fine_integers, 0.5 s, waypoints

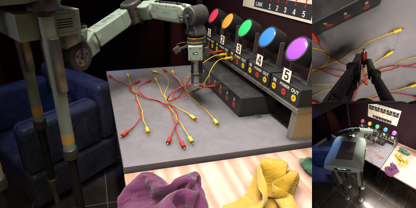R 571 -318 113, 4 -6 -100, -80 -60 0, 12. Base. Camera -224 -979 516, 60 67 -44, 75 -66 0
57073,-31777,11320,27762,-13864,1063,1205,0,0,0

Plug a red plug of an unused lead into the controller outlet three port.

65412,-29578,6280,30169,-7865,1217,24,-19,9,1
